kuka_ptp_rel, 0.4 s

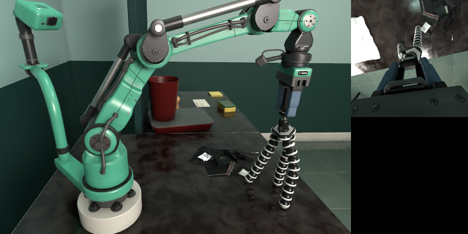R joints 39 33 74 -1 88 10, 314 -257 247, 2 -3 -100, 75 66 -1, 37. Camera -205 -377 416, 69 61 -39, 66 -75 2

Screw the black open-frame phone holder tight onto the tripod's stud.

PTP_REL {A1 -1.37, A2 5.90, A3 -5.42, A4 0.07, A5 0.02, A6 -2.24}
GRIP(0.0)
